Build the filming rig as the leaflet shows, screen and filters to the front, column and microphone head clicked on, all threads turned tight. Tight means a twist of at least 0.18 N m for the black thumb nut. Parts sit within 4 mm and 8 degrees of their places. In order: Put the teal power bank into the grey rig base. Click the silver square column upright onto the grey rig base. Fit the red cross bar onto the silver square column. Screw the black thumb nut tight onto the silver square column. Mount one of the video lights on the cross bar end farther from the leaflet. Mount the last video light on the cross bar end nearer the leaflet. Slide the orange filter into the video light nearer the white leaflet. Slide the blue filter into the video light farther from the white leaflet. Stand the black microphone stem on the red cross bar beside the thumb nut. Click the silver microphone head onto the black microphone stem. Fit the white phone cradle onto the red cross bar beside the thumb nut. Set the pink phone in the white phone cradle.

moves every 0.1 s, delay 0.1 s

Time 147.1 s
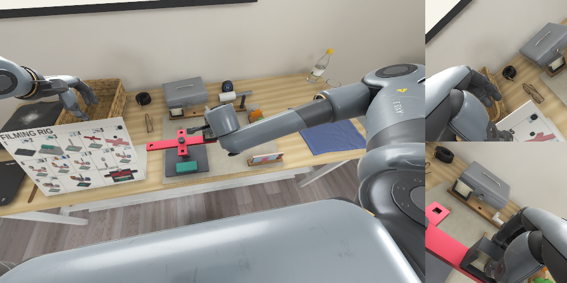C558 R498626344499600502486498599015t517529623i525561625m506561624r486543556e591554314 L406585335500600501518501402049t517486623i527420625m506420625r487460567e375523230 E490558

Rt500499500i500501500m500501500 L519522530500501500500
R500500501t500499500i500502500m500502500 L522526535
Rt500499500i500502500m500502500 L524527536
R500498500t500498500i500503500m500503500 L524527536501500501500
R500491499t500493499i501509499m500508500r500499504 L524527536
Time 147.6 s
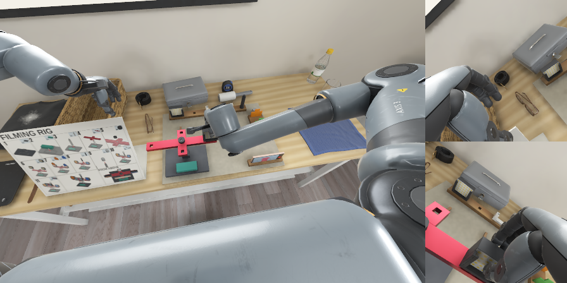C558 R498626344499600502486498599021t517526624i525563626m506564624r486543556e591554314 L416597350500600500517500401049t517486623i527420625m506420625r487460567e376528252 E490558

R500484500t500491500i501511499m500510500r500497506 L525528537
R501480500t500495500i501508499m500507500r500498507 L525527537
R502479500r500499506e503485499 L525527537
R511480504m500501500r500500504 L524528537
R523486508499500500500r500500503 L524528537
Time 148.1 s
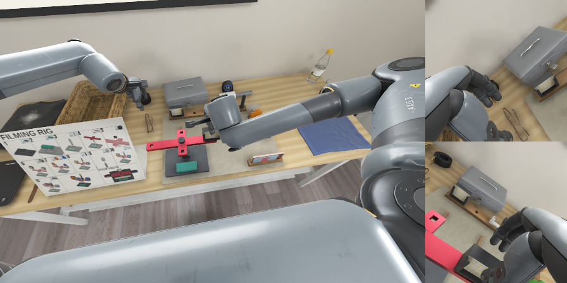C558 R499617344499600502486498599038t517519624i526574624m506573624r487540563e592550314 L430613371500600500517500401049t517486623i527420625m506420625r487460567e385538276 E490558

R535500513498499500500 L525527537
R543514516498499500500 L525527537
R546522517 L524529536
R545523516499500500500 L523530535
R545524516498500499500e518495478 L520532532
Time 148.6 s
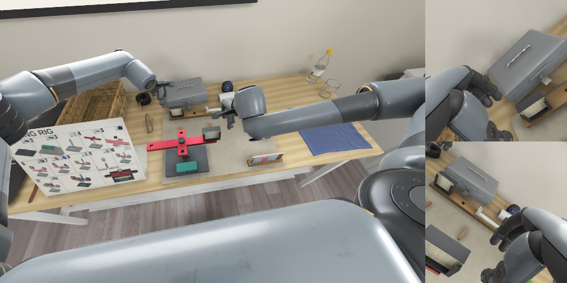C558 R518620351499600500485500599038t517519624i526574624m506574625r487540566e606545302 L443629391500600500517500401049t517486623i527420625m506420625r487460567e404551295 E490558

R545524516e514494481 L516533526
R544523517499500500500e512496483 L508530515
R545523516499499500500e511497484 L502525505
R545524515499499499500e508498488 L499515500
R544523516499500499500
